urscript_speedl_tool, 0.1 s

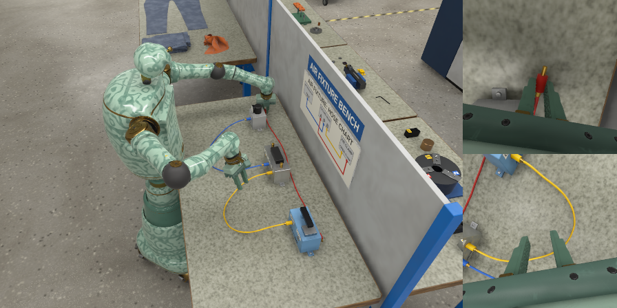R 13 1089 971, 26 95 -18, -58 0 -82, 34. L 165 1253 1697, 0 99 14, 100 0 2, 15. Base. Camera 1281, -2 69 73, 100 3 0

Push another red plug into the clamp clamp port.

speedl(in_tool([-0.002, -0.004, -0.002, 0.00, 0.00, 0.00]), a=5) # right
rq_move(177) # right
speedl(in_tool([0.030, 0.002, -0.203, 0.00, 0.00, 0.00]), a=5) # left
rq_move(255) # left
set_base([0.000, 0.000, 0.00])
